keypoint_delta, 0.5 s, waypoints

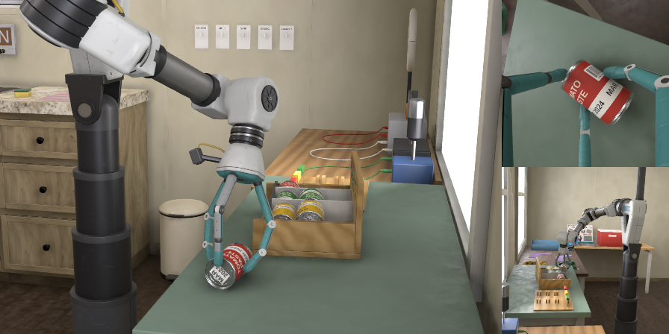R -38 402 1079, -15 91 -39, 32 42 85, 56, tips 0 -33 199, 30 17 199, -31 17 199. Base. Camera 441, 0 21 98, 100 -1 0

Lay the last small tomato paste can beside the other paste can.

R501464502501512522507494492t500514497i478489494m523490494 B499500500
